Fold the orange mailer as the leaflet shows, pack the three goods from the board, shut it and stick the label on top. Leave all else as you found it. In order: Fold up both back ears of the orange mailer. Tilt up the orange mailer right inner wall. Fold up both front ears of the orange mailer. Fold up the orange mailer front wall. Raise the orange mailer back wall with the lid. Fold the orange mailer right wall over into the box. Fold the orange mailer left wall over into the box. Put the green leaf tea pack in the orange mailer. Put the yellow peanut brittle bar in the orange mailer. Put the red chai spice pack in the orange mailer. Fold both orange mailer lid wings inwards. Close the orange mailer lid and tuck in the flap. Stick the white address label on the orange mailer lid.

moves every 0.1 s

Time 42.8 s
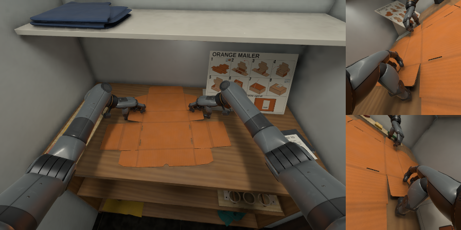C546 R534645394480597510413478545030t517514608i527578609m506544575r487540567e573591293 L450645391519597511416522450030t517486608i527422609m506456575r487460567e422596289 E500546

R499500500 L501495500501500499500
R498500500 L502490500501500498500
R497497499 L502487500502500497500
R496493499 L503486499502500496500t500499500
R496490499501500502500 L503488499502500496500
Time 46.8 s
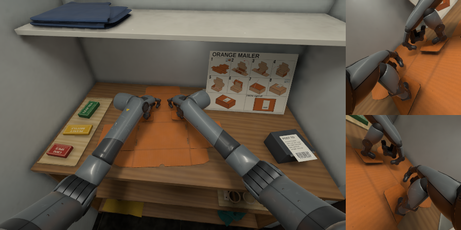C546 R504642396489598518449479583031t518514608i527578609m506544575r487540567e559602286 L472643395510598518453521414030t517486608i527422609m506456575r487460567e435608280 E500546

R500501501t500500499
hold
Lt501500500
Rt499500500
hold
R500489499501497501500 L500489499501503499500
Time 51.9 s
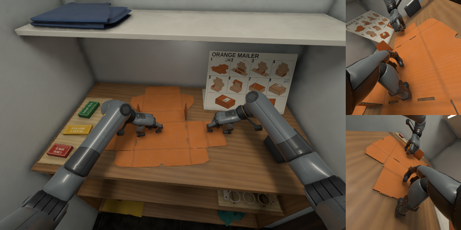C546 R552645364484599503402483514032t517513609i527578609m506544575r487540567e593598275 L471647362508600504406509466030t518485608i527422609m506456575r487460567e418610271 E500546

R496490501499499500500
R496489501499500499500t502504498
R494488501499500497500 Lt501501501
R493488501499500496500
R491489501499500494500t501503498
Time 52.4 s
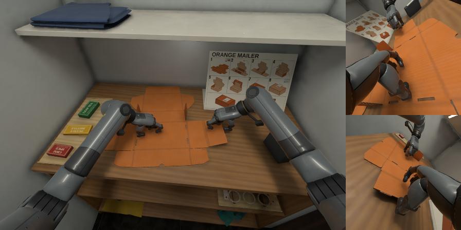C546 R551639364487599502402487513030t518514608i527578609m506544575r487540567e594597276 L471647362508600504406509466030t518485608i527422609m506456575r487460567e418610271 E500546

R489490500499500491500
R485490500498500488500 Lt500501501
R483490501498500486500
R482491501498500484500 L500510499
R481493501497500484500
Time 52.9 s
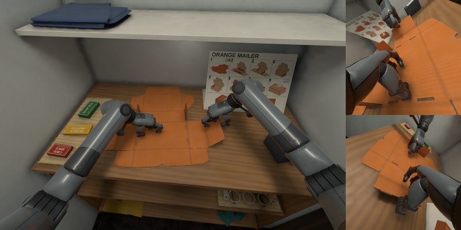C546 R547633364511599499401511514029t518516608i527578609m506544575r487540567e593593281 L471647362508600504406509466029t517485608i527422609m506456575r487460567e418610271 E500546

R480495500497500484500t501501499
R480496501498500484500 Lt501502501
R481498501498500485500
R482500500498500487500t500499499
R483502500498500489500t500499500
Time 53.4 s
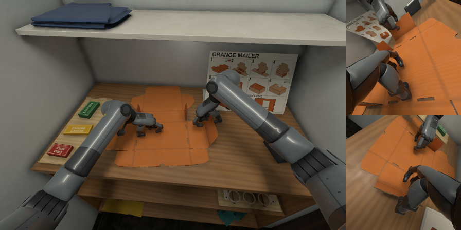C546 R539631363537593495408538513028t518516607i527578609m506544575r487540567e586588290 L472647362508600504406509466029t517485608i527422609m506456575r487460567e418610271 E500546

R485503500498500491500t500499500
R485504501499500492500t500499500
R487505501499500493500
R492504501499500496500
R497504501
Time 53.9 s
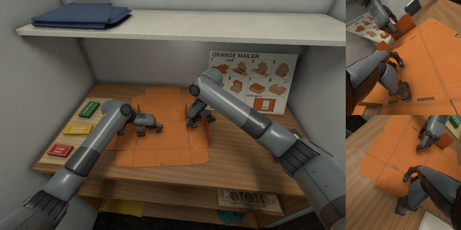C546 R533631363549587493414550512030t518514608i527578609m506544575r487540567e580587294 L472647362508600504406509466029t517485608i527422609m506456575r487460567e418610271 E500546

hold
Rt499500499
R500501500500500502500
R502491497501501511500
R505480494503502520500 L500507499
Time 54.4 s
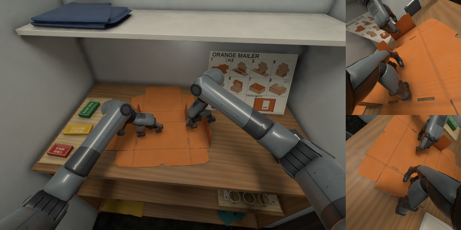C546 R533629362544590494411544512030t517515608i527578609m506544575r487540567e582588292 L472647362509600504406509466030t518485608i527422609m506456575r487460567e418610271 E500546

R507478486504503524500 L498491497500499499500
R507484477504504525500 L494472494500498499500e495501494
R506496467504506523500t500499500 L488462489500496499500
R505507460504507520500 L481467483500495499500t499499499
R504519461503507517500 L473478477500496500500
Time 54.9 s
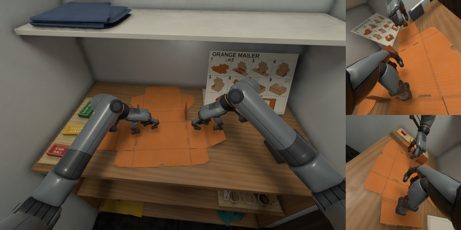C546 R535625348503600501402503522030t517515608i527578609m506544575r487540567e597598270 L467634357509600504408510461031t518487609i527422609m506456575r487460567e414610266 E500546

R502526467502506514500 L467487472499497500500
R501520480501503508500 L463496470499499500500
L461502468500502500500
R499502500 L460506467500505499500
L463507469499507499500
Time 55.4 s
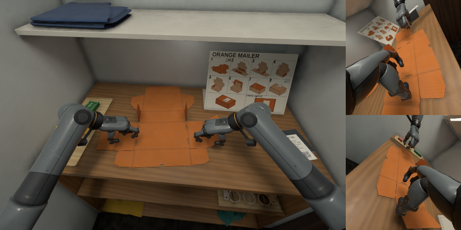C546 R535632339490599503404489527030t517515608i527578609m506544575r487540567e600604255 L448632341509599505408510462030t517486608i527422609m506456575r487460567e403611249 E500546

R500500500 L477504480
L492501493500502500500
hold
R501501500
hold
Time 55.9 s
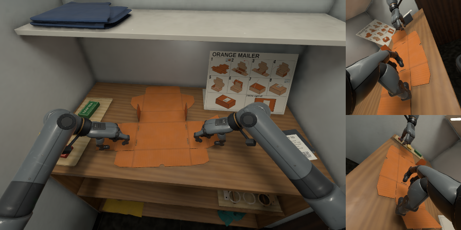C546 R535632339490599503404490527030t517515608i527578609m506544575r487540567e600604255 L442633335510599504407511466030t517486608i527422609m506456575r487460567e400610244 E500546

hold
hold
R500501500
hold
hold
hold
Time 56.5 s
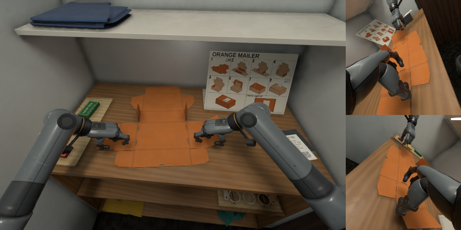C546 R535632339490599503404490527030t517515608i527578609m506544575r487540567e600604255 L442633335510599504407511466030t517486608i527422609m506456575r487460567e400610244 E500546

R499512499 L500512500
R498524498500501500500 L500524500
R498528499 L501528500
R498524499 L501525500
R498521499 L501522500
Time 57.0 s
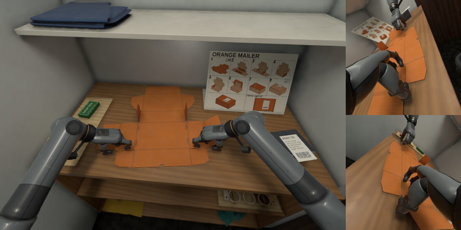C546 R534642339490599503404490528030t517515608i527578609m506544575r487540567e598606253 L442643336510599504407511466030t517486608i527422609m506456575r487460567e402611242 E500546

R498518499 L502518500e507505498
R496511500 L504511500
R493504500 L507504500
R492504500t501500500 L508504501
R492504500 L508504501t501500500
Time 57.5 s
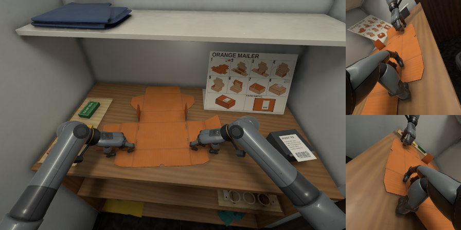C546 R532647339491600503404490528030t516515608i527578609m506544575r487540567e597608254 L444648336509600504407510466030t517485608i527422609m506456575r487460567e404613243 E500546

R493504500 L508504501
R494504500 L507504500
R495504500 L505504500
Lt502499500
Rt502501500
hold
R496503499t502502500 L504503500t503498500
